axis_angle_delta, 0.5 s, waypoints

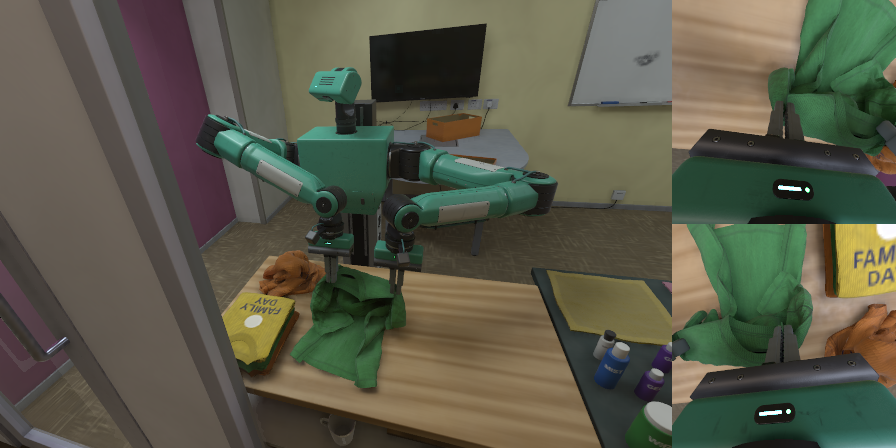R 550 76 931, 20 0 -98, 1 -100 0, 3. L 555 247 926, 5 -4 -100, 0 -100 4, 4. Base. Camera 1183 315 1458, -83 -28 -48, -28 96 -7

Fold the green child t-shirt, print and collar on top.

right position: -6.7 0.0 -1.1; rotation: -0.15 -0.98 0.13 3.2; gripper: 0.0
left position: -5.7 0.1 -0.9; rotation: -0.84 -0.54 -0.10 1.5; gripper: 0.0
base: 0.0 0.0 0.0
